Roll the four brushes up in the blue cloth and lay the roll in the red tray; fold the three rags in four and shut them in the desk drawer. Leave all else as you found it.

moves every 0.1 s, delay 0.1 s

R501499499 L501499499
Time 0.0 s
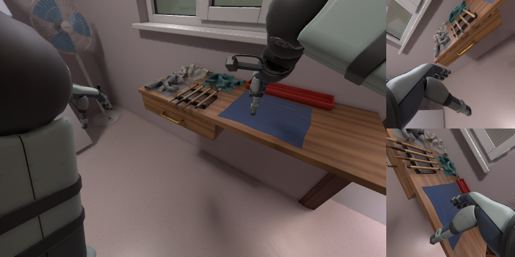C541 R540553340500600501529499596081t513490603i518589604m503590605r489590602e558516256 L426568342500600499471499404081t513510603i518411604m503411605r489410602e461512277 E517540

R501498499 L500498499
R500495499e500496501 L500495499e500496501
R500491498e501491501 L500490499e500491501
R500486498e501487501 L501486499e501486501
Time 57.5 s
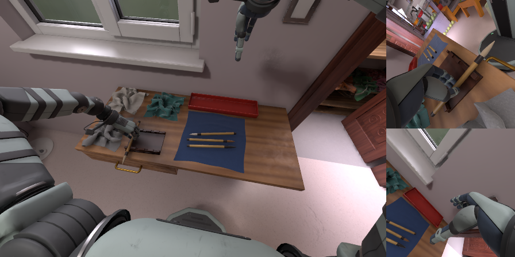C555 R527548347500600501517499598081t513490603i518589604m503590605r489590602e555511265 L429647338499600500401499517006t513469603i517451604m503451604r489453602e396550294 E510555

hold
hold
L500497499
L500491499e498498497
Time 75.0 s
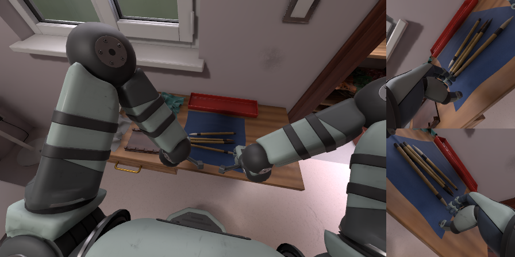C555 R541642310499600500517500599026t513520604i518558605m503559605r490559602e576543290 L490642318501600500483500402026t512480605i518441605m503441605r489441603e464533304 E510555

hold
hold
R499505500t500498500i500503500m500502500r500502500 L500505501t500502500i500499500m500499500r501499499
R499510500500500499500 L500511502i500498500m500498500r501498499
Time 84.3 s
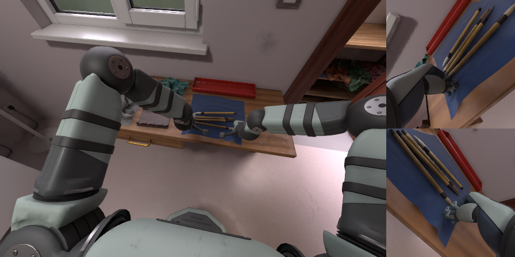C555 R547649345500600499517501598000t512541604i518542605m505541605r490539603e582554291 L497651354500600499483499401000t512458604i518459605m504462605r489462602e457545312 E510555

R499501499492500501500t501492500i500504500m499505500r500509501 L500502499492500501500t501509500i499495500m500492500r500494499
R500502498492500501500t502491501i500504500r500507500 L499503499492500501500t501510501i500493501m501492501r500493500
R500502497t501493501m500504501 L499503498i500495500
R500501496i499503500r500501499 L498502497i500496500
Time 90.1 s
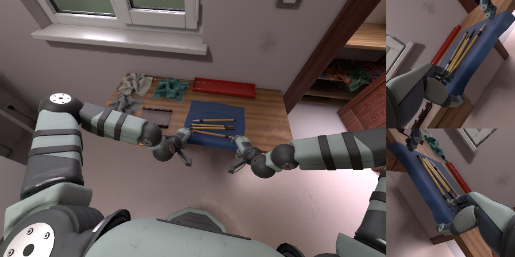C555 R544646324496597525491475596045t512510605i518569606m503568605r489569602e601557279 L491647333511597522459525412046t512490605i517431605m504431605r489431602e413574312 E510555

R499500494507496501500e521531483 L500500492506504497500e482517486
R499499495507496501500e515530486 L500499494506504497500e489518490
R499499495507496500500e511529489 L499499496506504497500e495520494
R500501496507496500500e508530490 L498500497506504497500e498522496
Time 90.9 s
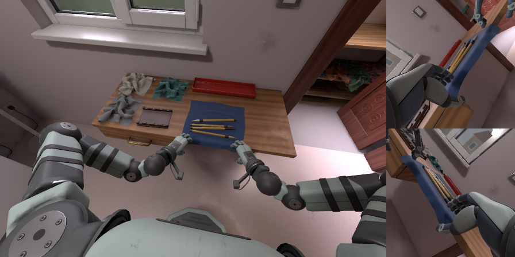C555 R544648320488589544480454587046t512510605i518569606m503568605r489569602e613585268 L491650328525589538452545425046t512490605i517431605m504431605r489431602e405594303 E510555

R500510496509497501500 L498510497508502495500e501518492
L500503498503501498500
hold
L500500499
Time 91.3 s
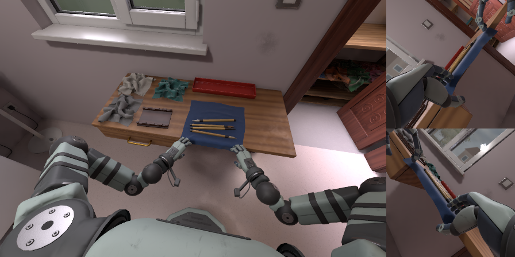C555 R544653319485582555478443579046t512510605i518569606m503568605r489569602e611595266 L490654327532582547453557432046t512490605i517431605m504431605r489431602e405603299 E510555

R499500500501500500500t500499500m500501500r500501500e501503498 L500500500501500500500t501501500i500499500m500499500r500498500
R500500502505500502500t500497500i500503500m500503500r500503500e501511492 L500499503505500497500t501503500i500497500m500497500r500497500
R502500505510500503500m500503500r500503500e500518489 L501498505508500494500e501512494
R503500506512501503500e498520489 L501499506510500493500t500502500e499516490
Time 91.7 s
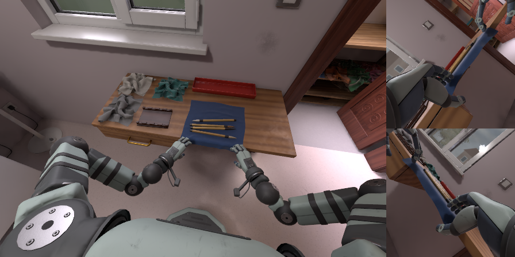C555 R544653320484580557479441578048t512509605i518569606m503569605r489570602e611597264 L490654328534580549454559434048t513491605i518430605m504430605r489429602e405604299 E510555

R502501507512501503500e496521490 L501500507510500493500e499517488
R501501507512500503500e496519491 L501500507510500493500e500516489
R501501508510500503500e496517492 L501501508509500494500e501515490
R502501509506500502500e497510496 L502502510506500496500e501509494
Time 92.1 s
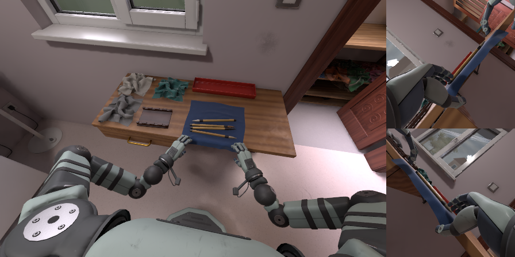C555 R545653323481570569482429568051t512508605i518572606m503571605r489572602e610606260 L491653331540570559460571442052t513493605i518429605m504428605r489428602e405611295 E510555

R502502510e498504499 L502502511e500503498
R502503509e499502499 L501502509
R501504506e499503499 L500504505
R500504502e498503499 L500504502
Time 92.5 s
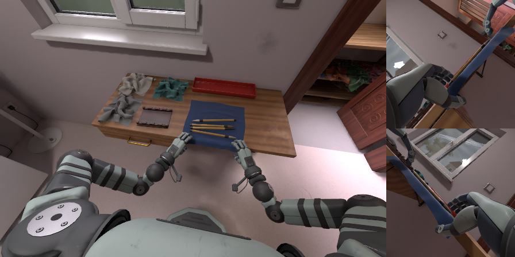C555 R545654327480564574483423562051t512507605i518572606m503571605r489572602e609608258 L492654336544564563463577448052t513493605i518429605m504428605r489428602e405613293 E510555

R500504500 L500504500
R500504499 L500504499
R499504499 L500505499
R499503499 L500503499
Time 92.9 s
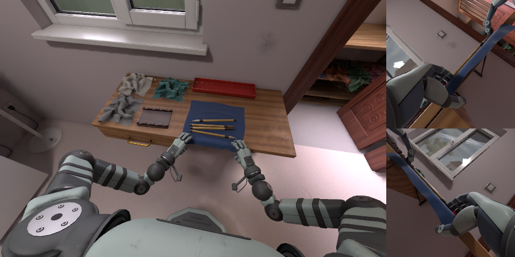C555 R546656329480565574483424562051t512507605i518572606m503571605r489572602e609610258 L492657337544564563463577447052t513493605i518429605m504428605r489428602e406614293 E510555

hold
hold
Lm500502500
Li500502500
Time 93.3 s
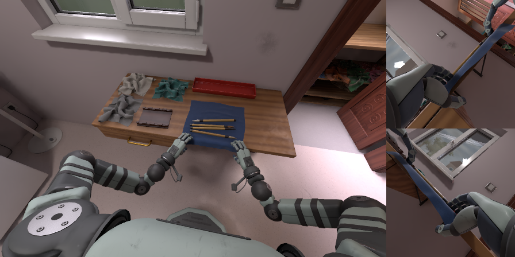C555 R546657329480564574483424562052t512507605i518572606m503572605r489572602e608610258 L492657337544564563464577448053t513493605i518427605m504427605r489428602e407615293 E510555

R501500500 Lm500503500
hold
hold
Li500503500m500503499
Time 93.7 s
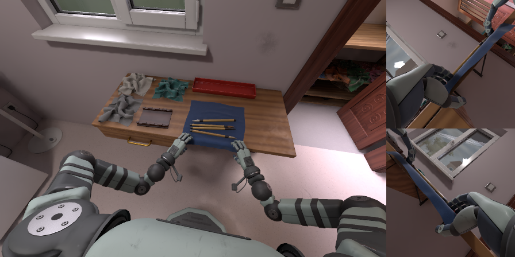C555 R546657329480564574483424562052t512507605i518572606m503572605r489572602e608610258 L492657337544564563464577448053t513493605i518427605m503427605r489428602e407615293 E510555

Lm500504499
Ri499499500
R500499499503500501500 L500501499502500499500
R500499499508500502500e495514493 L499499497506501496500
R500499499512501503500e492521489 L499498497509501494500m500503500e502515489
R500499498513501503500e490522489 L499497497510500493500e502518485
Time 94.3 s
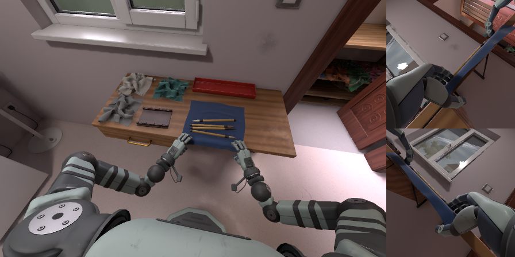C555 R546657329479560577484420558051t512507605i517571606m503572605r489572602e607612257 L492657337546560566465580451051t513493605i517429605m503429605r489428602e407616292 E510555

R500499499511500503500 L499497498508500494500i500499500m500499501
R500500502506500502500i501500500e494510494 L500497501505500496500m500498501e502509492
R500500505503500501500 L501498504
R501500507e498503498 L501499504i500499500m500499500e500503497
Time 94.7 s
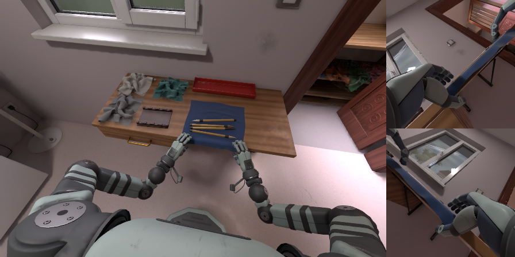C555 R546656330477547585488412546051t512507605i518571606m503572605r489572602e604619254 L492655337550548572473588461051t513493605i517429605m503429605r489428602e408622288 E510555

R501500509e499501500 L502498505e500502498
R501500508e499500501 L502498506e500502498
R500498505 L502497506e500500499
R499496502 L501496504
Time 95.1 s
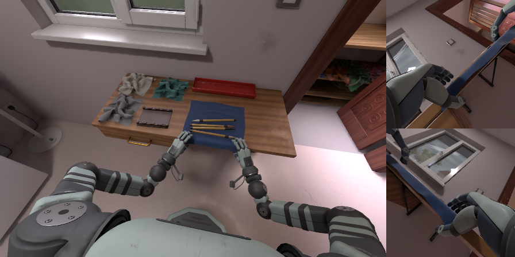C555 R547656333477547585488411545051t512507605i518571606m503572605r489572602e603620253 L493655340550548572472588461052t513493605i518429605m503429605r489428602e408623286 E510555

R498495499 L501494502
R499493497 L501494500
R499492496 L501494499
R499492495 L500494498
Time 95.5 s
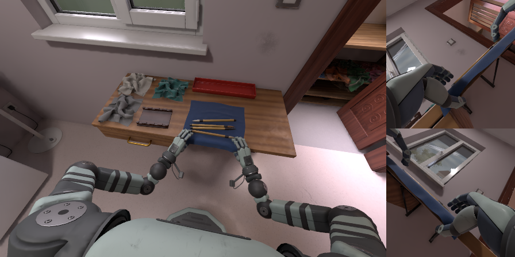C555 R546654333477547585488412545051t512507605i518571606m503572605r489572602e604620254 L493653341550548572472588461052t513493605i518429605m503429605r489428602e408622287 E510555

R499493495 L500495498
R499493495 L499495498
R499493495 L499495498
R500493495 L499495498
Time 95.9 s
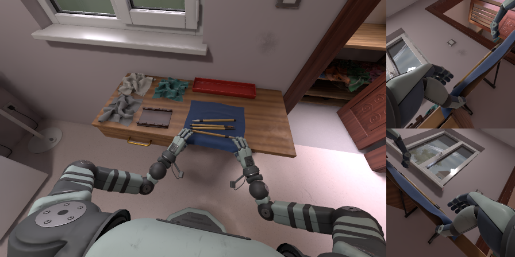C555 R546652332477547585488412545051t512507605i518571606m503572605r489572602e605618253 L493651340550548572472588461052t513493605i518429605m503429605r489428602e407621287 E510555

R500493496 L500495498
R499492498 L500495498
R499492500 L500495499
R500492501 L500494499
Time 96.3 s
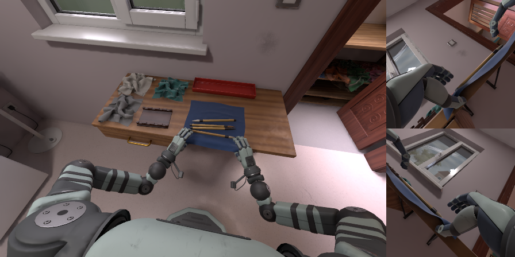C555 R546649330477547585488411545051t512507605i518571606m503572605r489572602e607617253 L493649340550548572472588461052t513493605i518429605m503429605r489428602e406620287 E510555

R500494501 L500495499
hold
hold
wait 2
R501500500t500502500i500498500m500497500r500498500 L499500499501500499500t500497500i500502500m500502500r500502500
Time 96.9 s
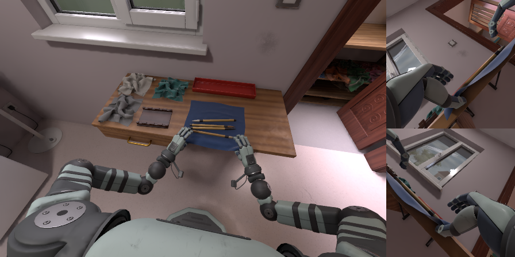C555 R546647331477547585488411545051t512507605i518571606m503572605r489572602e607616253 L493648340550548572472588461052t513493605i518429605m503429605r489428602e405619288 E510555

R501501500500500499500t501506500i499497500m500498500r500494500 Lt500494500i500504500r500506500
R500502500t501500500i500499500r500499500 L499501498t500499500i500501500r500501500
R500502499t500502500i500497500m500497500r500497500 L499501498t500498500i500503500m500504500r500503500
R500502498t500504500i500495500m500495500r500496500 L499502499t500496500i500505500m500505500r500504500
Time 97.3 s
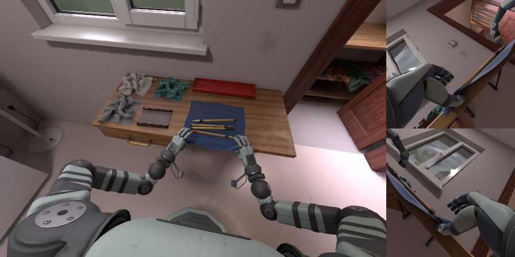C555 R546647331477547585487412545046t513510605i518569606m503570605r489568602e607616253 L493648340551547572473588462046t513490605i517431605m503430605r489432602e405620287 E510555

Rt500504500m500495500r500495500 L499502499m500505500r500505500
R500501498t500504500i500495500m500495500r500495500 L499502498t500496500i500505500m500505500r500505500
R500502498t500504500i500494500m500495500r500495500 L499501498t500496500i500505500m500505500r500505500
R500502498t500504500m500495500r500495500 L499501499t500496500i500505500m500505500r500505500
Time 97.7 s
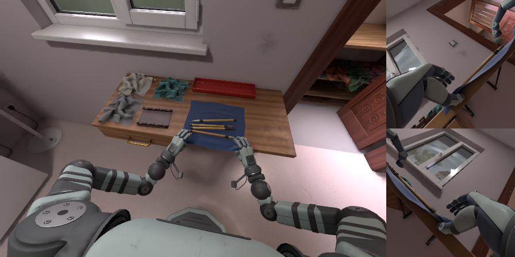C555 R546648331477547585488412545036t513514605i518563606m503563605r489563602e607616253 L493649339551547572473588461036t513486605i517437605m504437605r489437602e406620287 E510555

R500502499t500505500i500495500m500495500r500495500 L499502499t500496500i500505500m500505500r500505500
R501502499t500505500i500496500m500495500r500496500 L499502498t500495500i500504500m500504500r500504500
R501502498t500505500i500495500m500495500r500496500 L499501498t500495500i500505500m500505500r500504500
Rt500505500i500496500m500496500r500496500 L499501498t500495500i500504500m500504500r500504500
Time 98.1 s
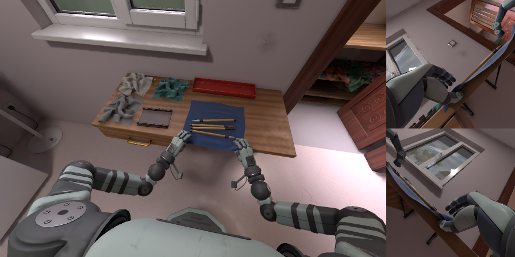C555 R546649331477547585487412545025t513520605i518557606m503557605r489557602e607616253 L492650339551547572473588461025t513480605i517443605m504443605r489443602e406620287 E510555

R500501498t500505500i500496500m500496500r500496500 L499502498t500495500i500505500m500505500r500504500
R500502499t500505500i500494500m500495500r500495500 L499502499t499495500i500505500m500506500r500505500
R500502499t499506500i500494500m500495500r500495500 L499502499t499495500i500505500m500506500r500505500
R500502498t499506500i500493500m500495500r500495500 Lt500495500i500505500m500506500r500506500
